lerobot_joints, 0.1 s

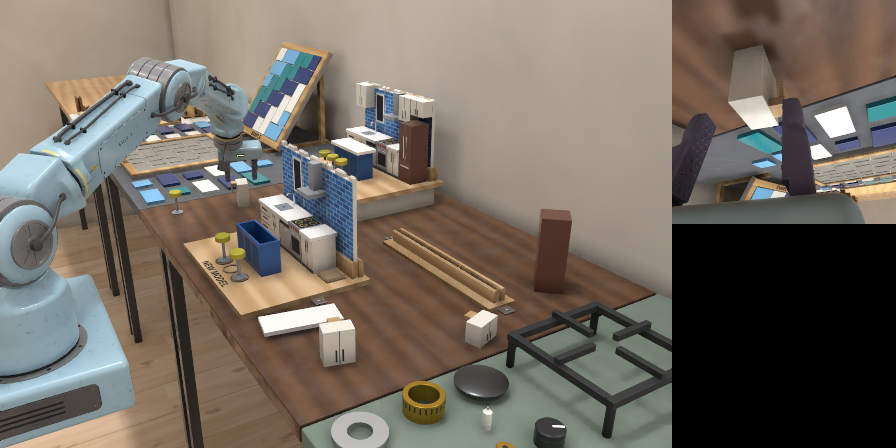R joints -39 66 15 48 -24 63 -45, 567 539 86, 6 25 -97, -97 26 1, 54. Torso joints 583. Base. Camera 88 -906 568, 44 82 -38, 88 -48 -2
{"j1.pos": -39.3, "j2.pos": 66.5, "j3.pos": 15.0, "j4.pos": 47.8, "j5.pos": -23.9, "j6.pos": 63.2, "j7.pos": -44.8, "grip.pos": 75, "t1.pos": 583.4, "forward.pos": 0.0, "left.pos": 0.0, "turn_left.pos": 0.0}

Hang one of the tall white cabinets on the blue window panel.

{"j1.pos": -40.4, "j2.pos": 68.4, "j3.pos": 14.6, "j4.pos": 43.6, "j5.pos": -24.5, "j6.pos": 65.8, "j7.pos": -45.5, "grip.pos": 75, "t1.pos": 583.3, "forward.pos": 0.0, "left.pos": 0.1, "turn_left.pos": 0.0}
